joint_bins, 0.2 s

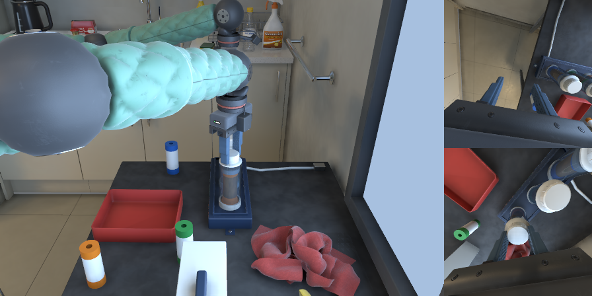R joints 103 13 -109 83 -76 76 106, 839 104 964, 0 0 -100, 64 77 0, 41. L joints 72 51 -56 86 77 -108 24, 869 445 1024, 0 0 -100, -9 -100 0, 59. Torso joints 633. Camera 743 -679 1416, 8 87 -48, 100 -9 0

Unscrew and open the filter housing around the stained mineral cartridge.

124 130 134 129 123 132 44 3 128 128 128 128 128 128 128 137 128
